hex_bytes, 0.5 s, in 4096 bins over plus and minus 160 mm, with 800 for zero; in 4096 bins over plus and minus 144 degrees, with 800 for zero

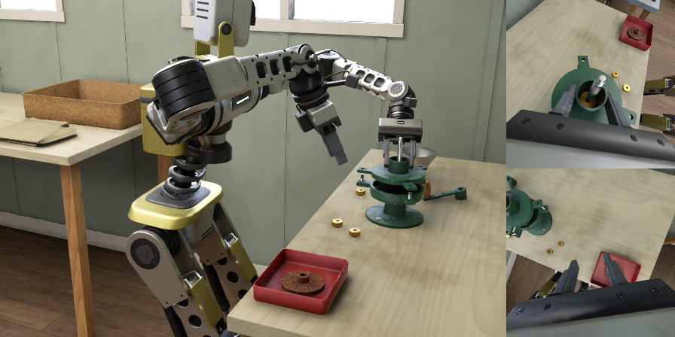R 172 362 1162, 42 91 7, 16 0 -99, 46. L 375 475 1449, -13 71 -69, -98 0 20, 51. Base. Camera 1425, 0 32 95, 100 0 0

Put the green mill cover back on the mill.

80080080080080080095779F80185D8018067F6A45800800800
